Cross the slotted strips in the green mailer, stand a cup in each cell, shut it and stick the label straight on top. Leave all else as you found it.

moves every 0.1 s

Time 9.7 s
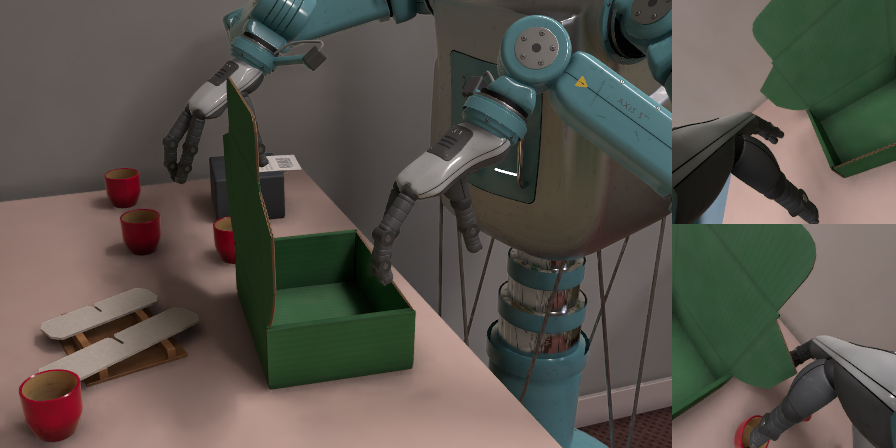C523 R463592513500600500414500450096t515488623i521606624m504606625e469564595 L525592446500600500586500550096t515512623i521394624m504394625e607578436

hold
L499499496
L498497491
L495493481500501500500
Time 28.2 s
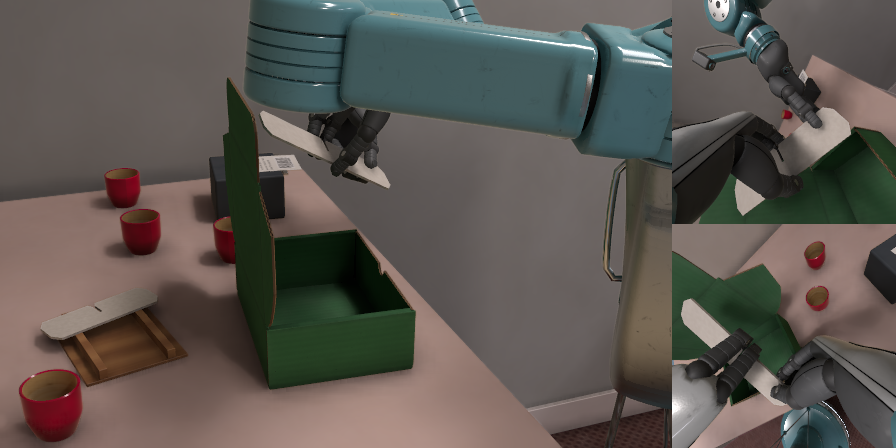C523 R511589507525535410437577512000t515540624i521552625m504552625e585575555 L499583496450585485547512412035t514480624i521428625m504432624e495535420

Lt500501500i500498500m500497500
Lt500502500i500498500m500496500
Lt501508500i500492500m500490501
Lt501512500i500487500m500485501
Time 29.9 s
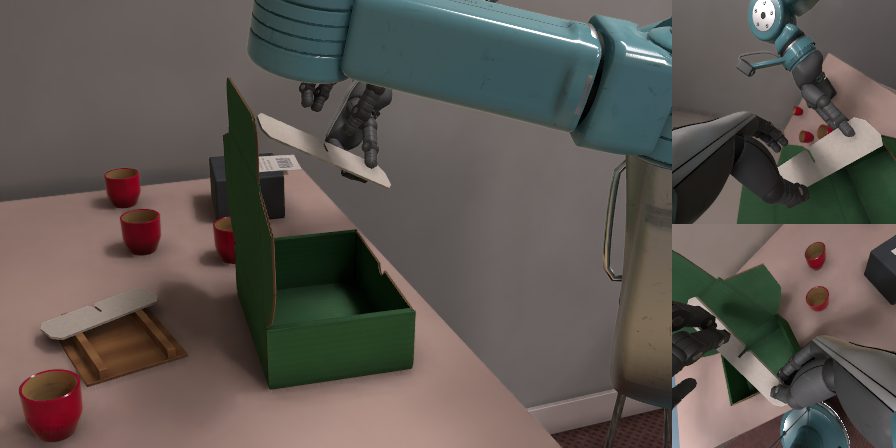C523 R511589507525535410436576512000t515540624i521552625m504552625e585575555 L499566495453586483556515419063t515492624i521414625m504414625e496528422

R495501496505495505500 L467459483507483497500e502483477
R492501494509492508500 L462462481508484495500
R490501493513489511500 L457466480508487494500
R489502492515488513500 L453473479509490493500
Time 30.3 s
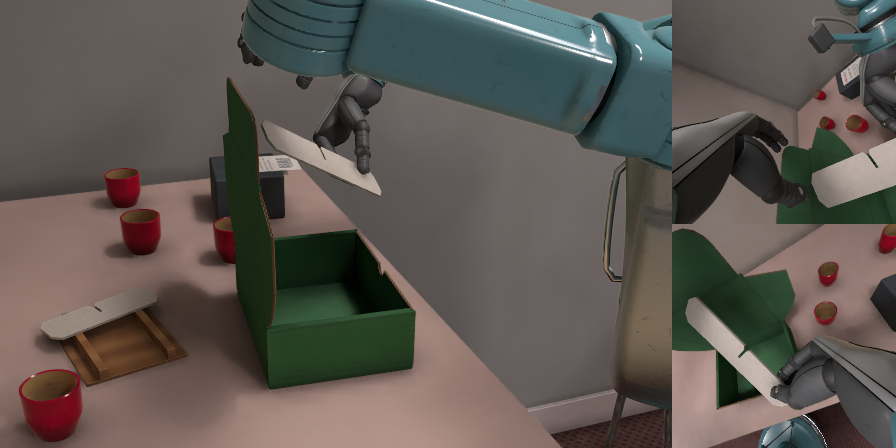C523 R507591505530551420425565513000t515540624i521552625m504552625e581572553 L483551487464592484573518434063t515492624i521414625m504414625e496524411

R488501490515486514500 L449481479510493491500
R487501490516486514500 L447491479511496490500
R487501490516486514500 L445502481511499489500e502515471
R488501489516486515500 L447514483509502489500e502516476
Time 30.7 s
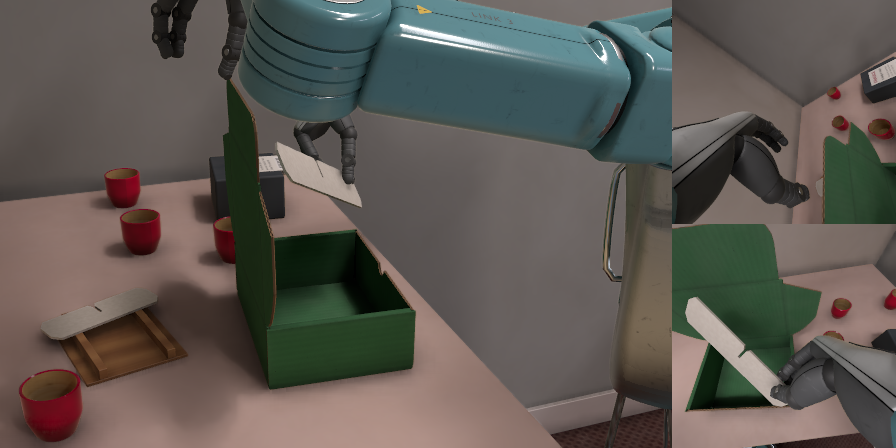C523 R502592502532574441412546509000t515540624i521552625m504552625e576566549 L461549479480598497579514440063t515492624i521414625m504414625e497528398

R489501490516486515500e492488494 L451525487508505490500e501518482
R489502489516486514500e493484497 L456535490507506491500
R488501490516486514500e494479499 L461541493506506492500
R489502489516486515500e495478500 L467547496504506493500
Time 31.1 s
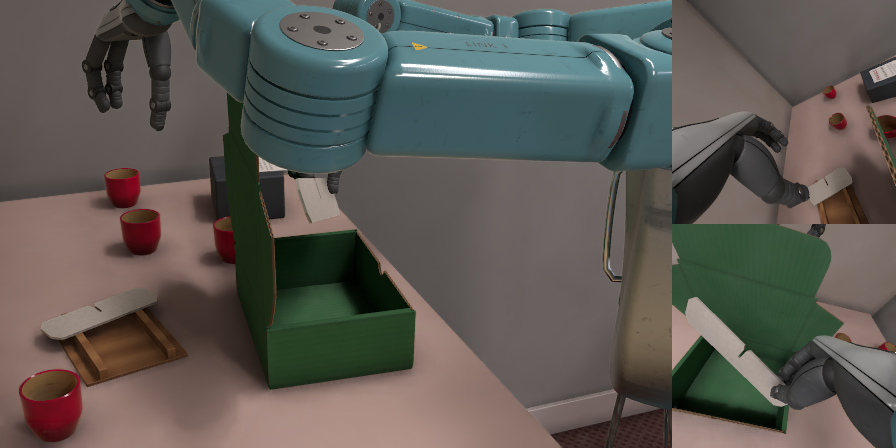C523 R497593498524591467403525498000t515540624i521552625m504552625e573560547 L444564475493600507575510435063t515492624i521414625m504414625e497536393

R489503489516486515500e495477500 L472550499502506495500
R490505490515486514500e495478499 L476552501501505497500
R490506490515486514500e495479497 L480554503500504498500
R491506491514488513500e496484496 L483554504499503499500
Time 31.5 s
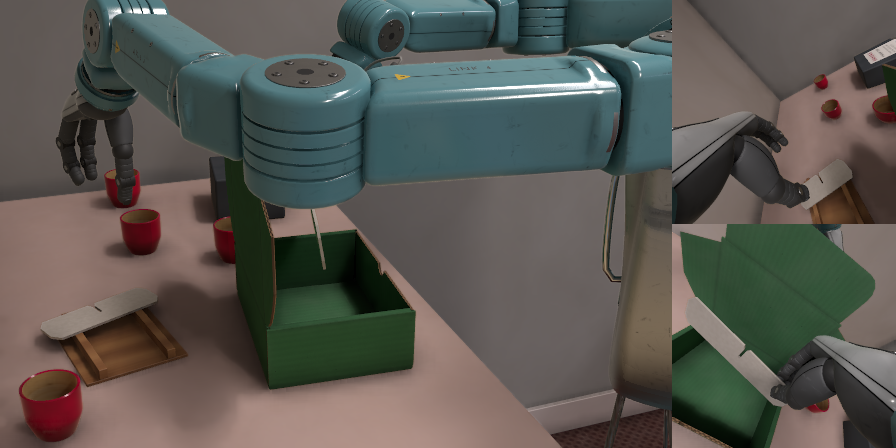C523 R492596495508599492402507482000t515540624i521552625m504552625e571551547 L434586476499600508571506430063t515492624i521414625m504414625e496545397

R493508493511490510500e497493495 L487554505499503500500
R495509495508493507500 L489555506498502502500
R497507497504496504500 L491554506498501502500
R500505498 L494549505498500502500
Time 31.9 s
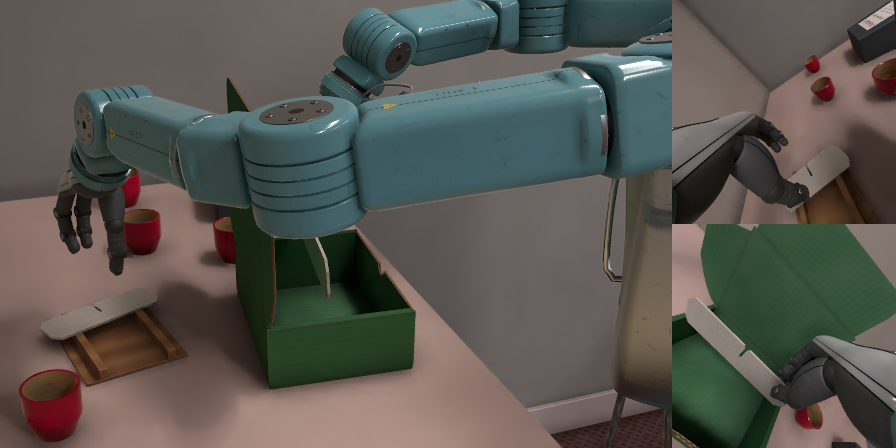C523 R490599493500600502404501473000t515540624i521552625m504552625e570549545 L430609478498600505569505428063t515492624i521414625m504414625e495554404

R500502500 L496541504499500502500
R500501500500500500500 L498531502499500502500
L499520500
L500511500
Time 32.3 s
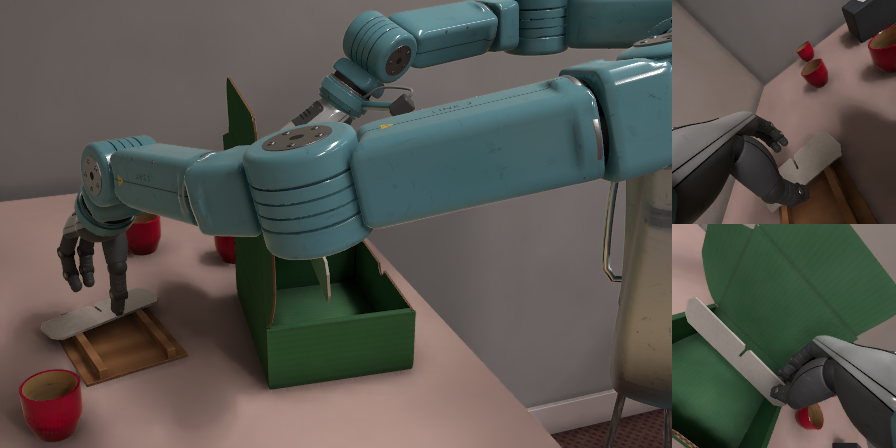C523 R490600493500600502404500473000t515540624i521552625m504552625e570550545 L429621479496600504569506428063t515492624i521414625m504414625e496560408

hold
hold
hold
hold
R500501500500499501500
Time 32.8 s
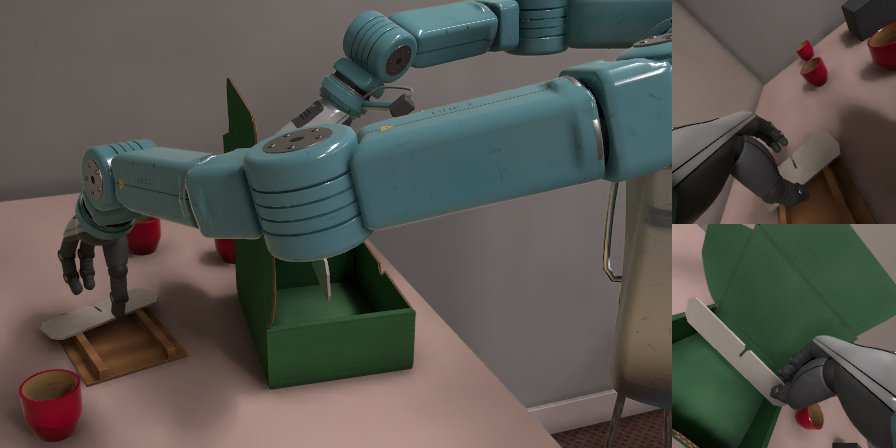C523 R490599493500600502404500473000t515540624i521552625m504552625e570550545 L429621479496600504569506428063t515492624i521414625m504414625e496561408

R501503501499498503500
R502508501498497505500
R503513502497497505500
R502521501498498504500
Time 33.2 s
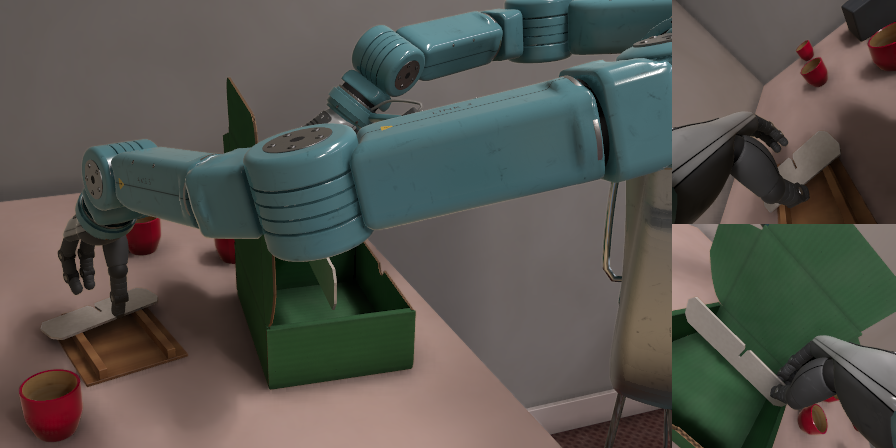C523 R491603494494600500405494470000t515540624i521552625m504552625e572553548 L429621479496600504569506428063t515492624i521414625m504414625e496561408

R501528500499499502500t501518492i500490496 L500501500
R501532499 L501503500
R500530500 L501506500
R500524500e500510496 L501508500
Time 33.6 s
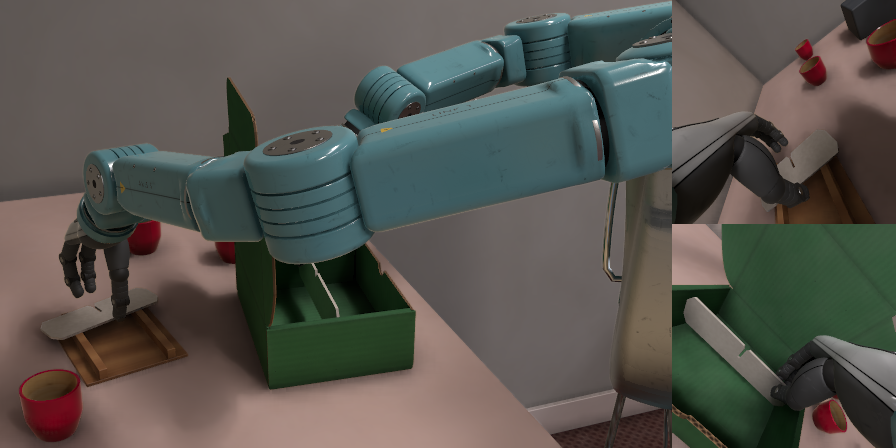C523 R491616494492600499405492469000t516540624i522553625m504552625e574561548 L429623479496600504569506428063t515492624i521414625m504414625e496561408

R500519500 L501509500
R500512500 L501508500
R500508500 L500507500
R500504500 L500504500
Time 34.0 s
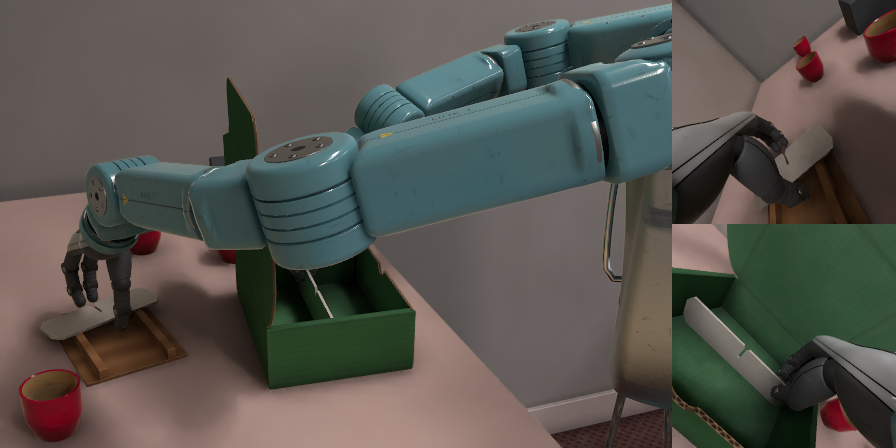C523 R491621494492600499405492469000t516540624i522553625m504552625e574563547 L430626479496600504569506428063t515492624i521414625m504414625e496563409

R500502500 L500503500
L500501500
hold
R500500500
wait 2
Rt501515495i498492497 Lt500494500i500505500m500505500
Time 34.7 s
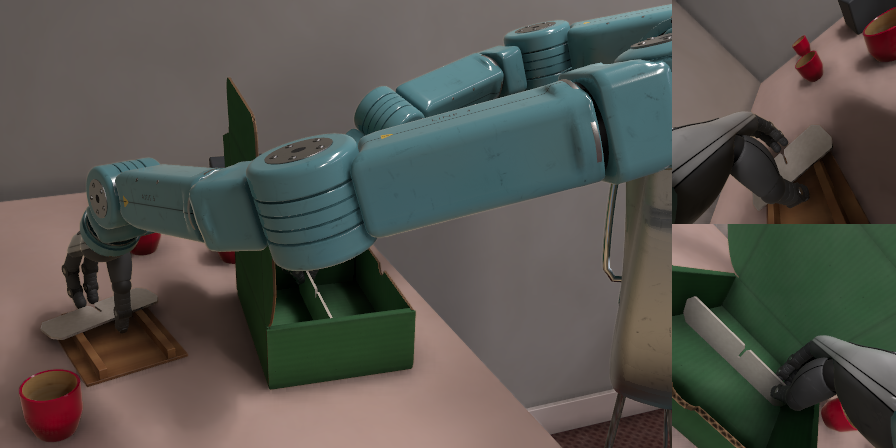C523 R491621494492600499405492469000t516540624i522553625m504552625e574563547 L430626479496600504569506428063t515492624i521414625m504414625e496563409

Rt500514495i498493497m500494497 Lt500488500i500511500m500511500
R500501500t500512496 Lt500488500i500512500m500512500
Ri500493497m500495497 Lt500489500i500512500m500512500
Rt500511497i500494498 Lt500499500i500500499m500499500
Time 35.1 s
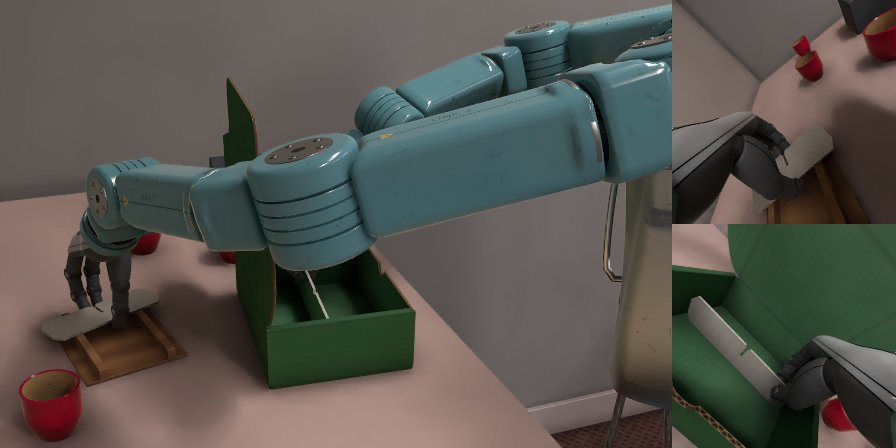C523 R491621494492600499405492469000t515539624i521553625m504552625e574563547 L430626479496600504569506428046t515485625i521424626m504425626e496563409

R500500500m501495498 Lt500494499i500501499m500498499
Lt501489498i500503499m500499499
Rt500510496 Lm500502499
Lt501490498i500508499m500506499
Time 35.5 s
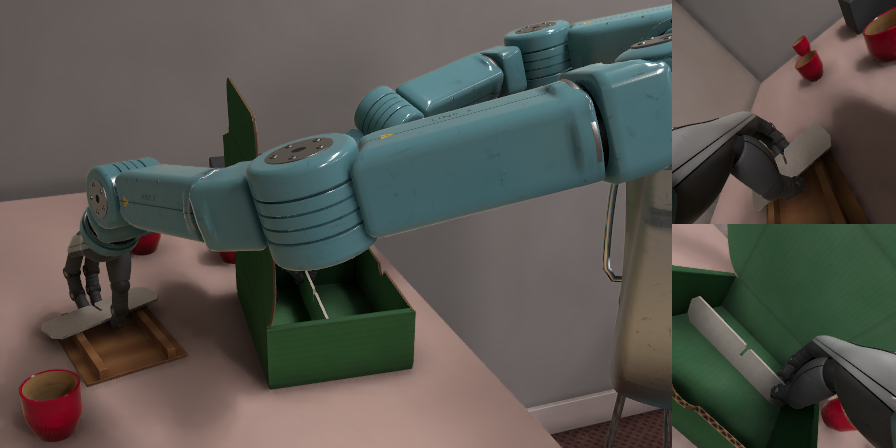C523 R491621494492600499405492469000t515539624i521553625m504552626e574563547 L430626479496600504569506428045t515482624i521422625m504422625e496563409

Lt500491499i500509499
Ri500494498
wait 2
Rt500505499i499497499m500498499
Rt499500500i499500500m500500501
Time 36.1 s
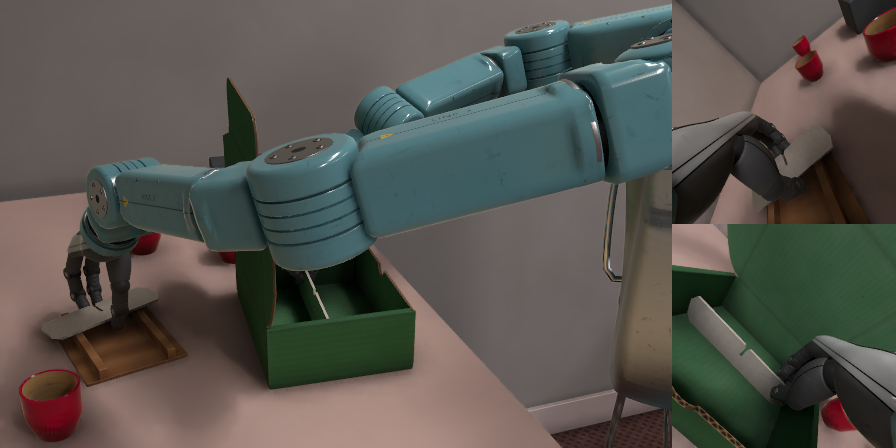C523 R491621494492600499405492469000t515539624i521553625m504552626e574563547 L430626479496600504569506428045t515483624i521424625m504423625e496563409

Rt500499500i500501500m500501500
Rt500499500i500502500m500502500
Rt500498499i500502499m500503499
Rt500497500i500503500m500503500
Rt500491500i500509500m500510500
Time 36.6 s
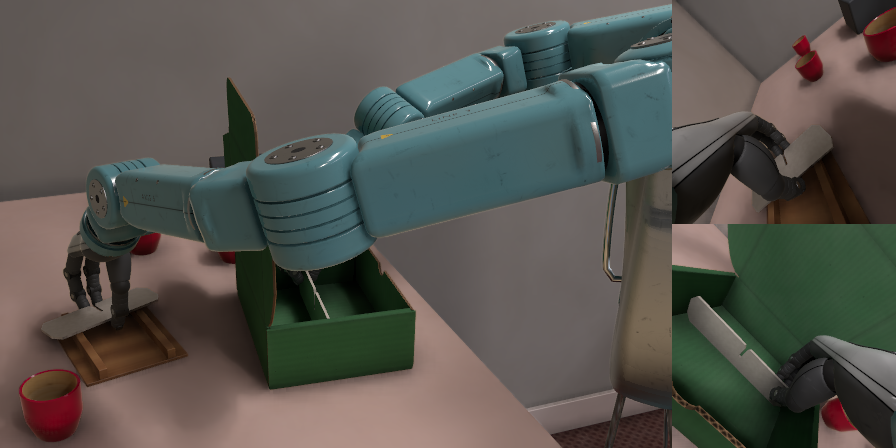C523 R491621494492600499405492469004t515536624i521556625m504555626e574563547 L430626479496600504569506428045t515483624i521424625m504423625e496563409

Rt500491501i500510501m500511500
Rt500494500i500508500
Rt500497500
hold
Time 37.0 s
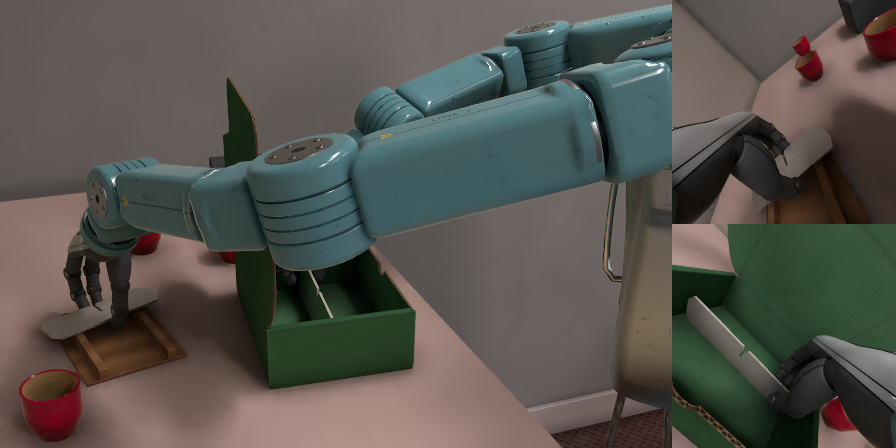C523 R491621494492600499405492469022t515528624i521566625m504566626e574563547 L430626479496600504569506428045t515483624i521424625m504423625e496563409

hold
hold
hold
hold
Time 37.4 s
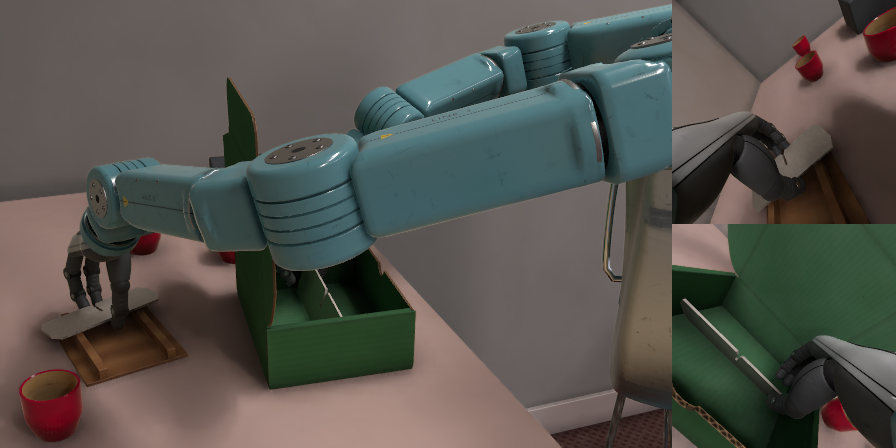C523 R491621494492600499405492469023t515527624i521566625m504566626e574563547 L430626479496600504569506428045t515483624i521424625m504423625e496563409

hold
hold
hold
hold
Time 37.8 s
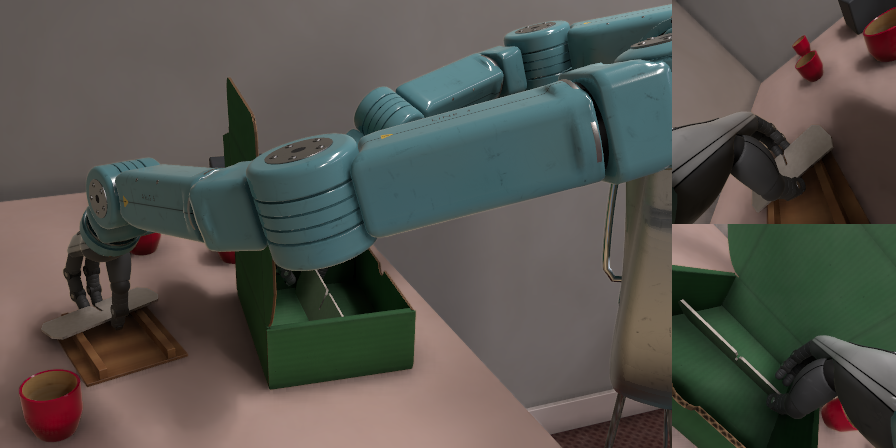C523 R491621494492600499405492469023t515527624i521566625m504566626e574563547 L430626479496600504569506428045t515483624i521424625m504423625e496563409

hold
hold
hold
hold
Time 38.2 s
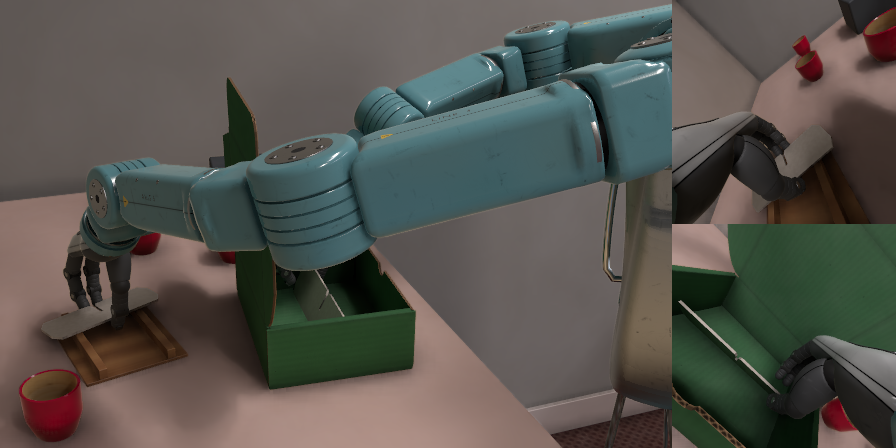C523 R491621494492600499405492469023t515527624i521566625m504566626e574563547 L430626479496600504569506428045t515483624i521424625m504423625e496563409

hold
hold
hold
Rt500504500i500496500m500496500
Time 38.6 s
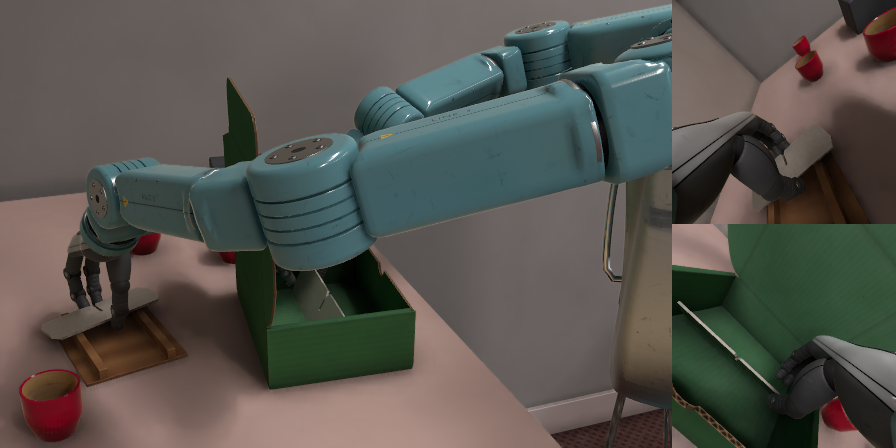C523 R491621494492600499405492469023t515527624i521566625m504566626e574563547 L430626479496600504569506428045t515483624i521424625m504423625e496563409

R499499500t500505500i500495500m500494500
R498498499t500505500i500495500 Lt502489498i499506499
R497497499t500505500i500495500m500495500e500503497
Rt500504500i500496500e500506497
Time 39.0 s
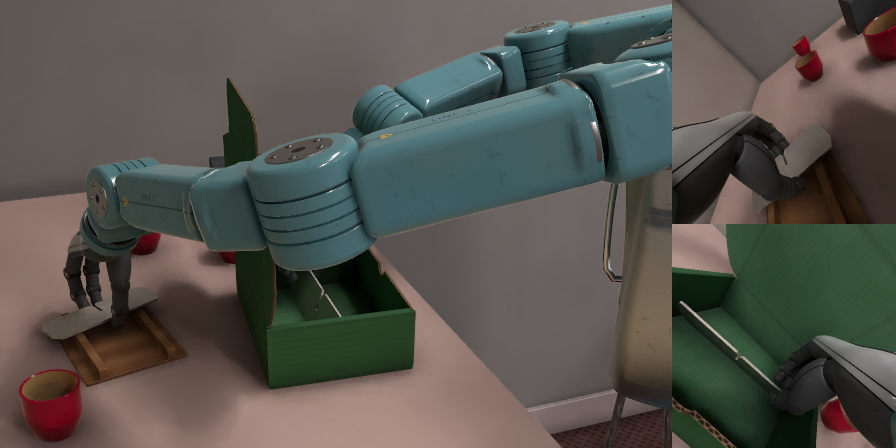C523 R490621493492600499405492469013t515532624i521561625m504560626e574564546 L430626479496600504569506428044t516483624i521424625m504423625e497563409

R498499500t500502499i500498499m500498499
Rt500507498i500495499m500497499 Lt500490499i500507499m501504499
Rt500501500i500499500m500499500
R500499500t500503500i500498500m500498500
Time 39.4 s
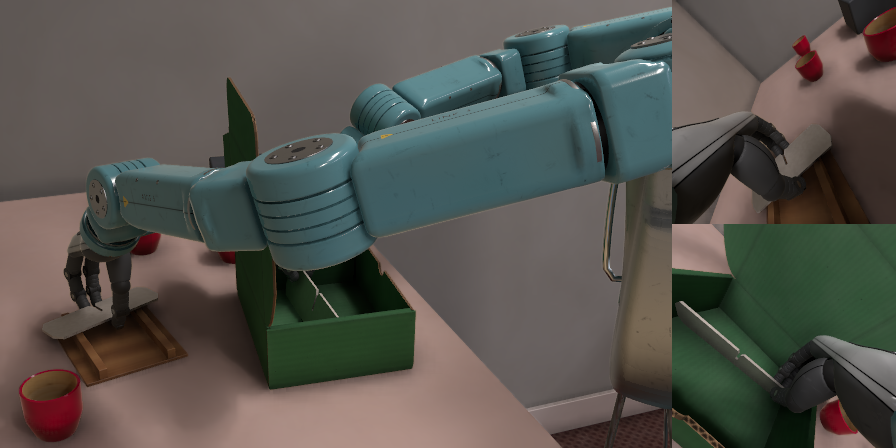C523 R489620493492600499405492469003t516538623i521556625m504557625e574564545 L430626479496600504569506428044t516483624i521423625m504423625e497563409

Rt500506498i499496498m500498499
Rt500499500i500501500m500501500
Rt500497501
Rt500496502i500503502
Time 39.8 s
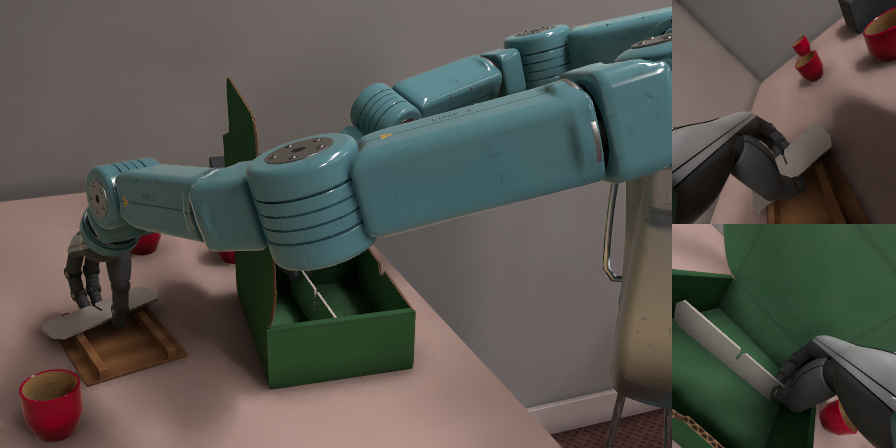C523 R489620493492600499405492469004t515538624i521556625m504557625e574564545 L430626479496600504569506428045t516483624i521423625m505423625e497563409

Rt500498501i500501501
R499500499
hold
hold
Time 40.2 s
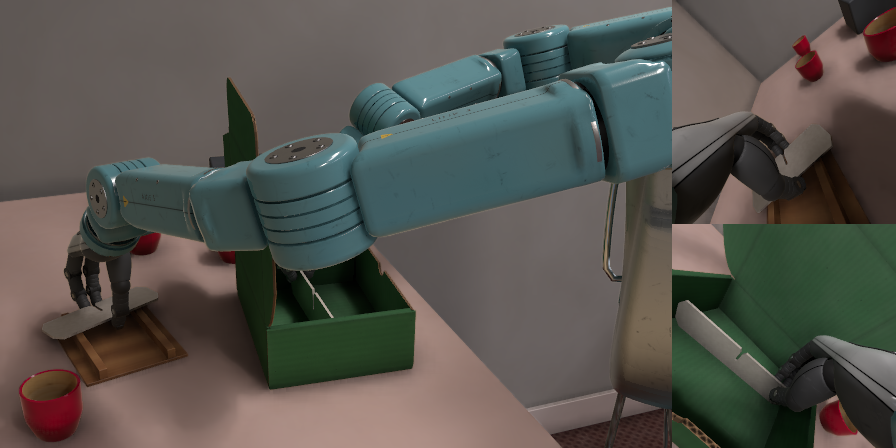C523 R489620493492600499405492469007t515536625i521558626m504557625e573564545 L430626479496600504569506428045t516483624i521423625m505423625e497563409

hold
Lt499490499
hold
hold
